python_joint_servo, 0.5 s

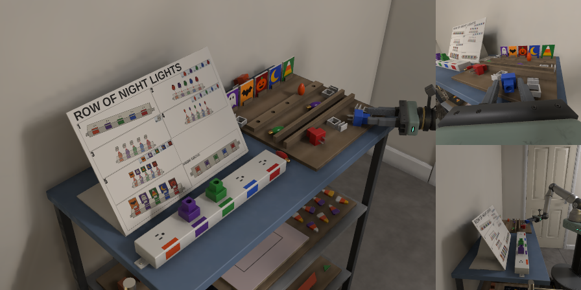R joints 87 61 31 134 -67 -63 -20, 440 -247 903, 99 7 -9, 7 -100 0, 40. Torso joints 538. Base. Camera 493 1015 1703, 24 -76 -61, -95 -30 0
arm.servo_j([1.525, 1.062, 0.542, 2.343, -1.168, -1.101, -0.342])
arm.gripper.move(0.040)
torso.move(0.538)
base.move(0.000, 0.000, 0.000)

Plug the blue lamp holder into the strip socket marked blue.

arm.servo_j([1.503, 1.100, 0.541, 2.319, -1.148, -1.111, -0.368])
